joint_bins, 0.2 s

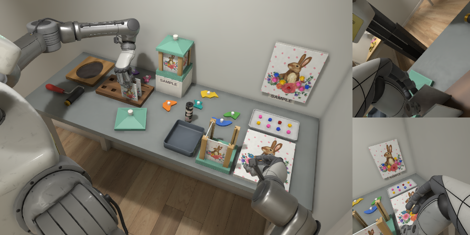R joints 6 39 20 112 -117 70 -139, 571 -327 210, 25 70 -67, 94 -34 0, 30, tips 15 27 134, 25 74 135, 6 74 135, -11 74 131. L joints 61 56 -58 73 117 -102 -135, 617 345 115, 9 -24 -97, 94 35 0, 13, tips 16 -36 134, 25 -65 136, 7 -66 135, -11 -44 71. Torso joints 799. Base. Camera 38 -484 892, 52 48 -71, 69 -72 3

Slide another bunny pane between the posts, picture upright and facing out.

128 128 128 128 128 128 128 74 128 128 128 128 128 128 128 128 128 128 128 128 128 127 128 127 128 128 128 23 129 125 128 128 131 128 128 130 128 128 128 128 128 128 128 128
